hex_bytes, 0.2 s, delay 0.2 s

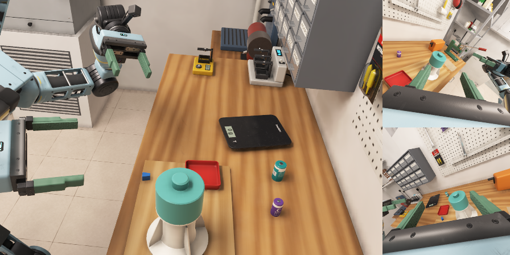R -181 398 436, 93 14 33, 29 24 -93, 110. L -121 400 730, 38 28 -88, -85 -28 -45, 71. Base. Camera 729, 3 61 79, 100 -5 0

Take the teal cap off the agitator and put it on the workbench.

63E7229626E87E97B000085383BA238AD6FA877762800800800
